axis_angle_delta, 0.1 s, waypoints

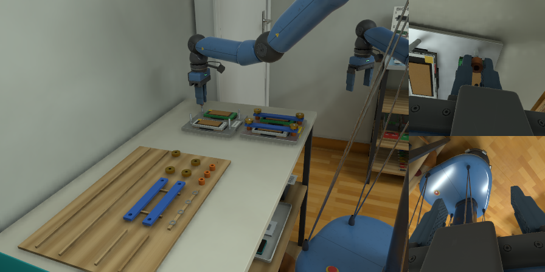R 243 -262 81, 0 0 -100, -26 -97 0, 94. L 659 239 76, 0 0 -100, 33 -94 0, 17. Base. Camera -324 1152 567, 66 -61 -44, -70 -71 -6

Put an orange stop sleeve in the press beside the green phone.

right position: 0.0 0.0 -0.1
left position: 0.0 0.0 -1.5; rotation: -0.01 -0.06 1.00 0.5; gripper: 1.0
base: 0.0 0.0 0.0
